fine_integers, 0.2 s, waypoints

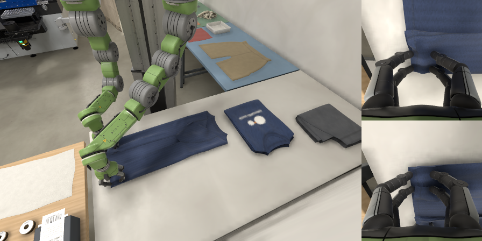R 390 -181 18, 0 0 -100, -43 90 0, 33, tips 19 -25 146, 18 24 146, -18 25 146, -18 -25 146. L 567 -93 18, 0 0 -100, -43 90 0, 33, tips 19 25 146, 18 -24 146, -18 -25 145, -18 24 146. Base. Camera 821 261 817, -63 -6 -78, -8 100 -1
39044,-18086,1785,6916,-30606,25,3338,1861,-2511,14607,1842,2428,14579,-1842,2491,14576,-1842,-2514,14597,56677,-9284,1779,-6925,30622,-56,3320,1851,2488,14599,1842,-2433,14562,-1842,-2475,14527,-1842,2435,14555,0,0,0

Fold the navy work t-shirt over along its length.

39043,-18136,1610,6909,-30595,44,937,1861,-1511,14307,1842,990,14156,-1842,1047,14151,-1842,-1014,14197,56635,-9242,1499,-6947,30651,-33,724,1851,1450,14266,1842,-833,14162,-1842,-918,14095,-1842,835,14155,8,-3,1
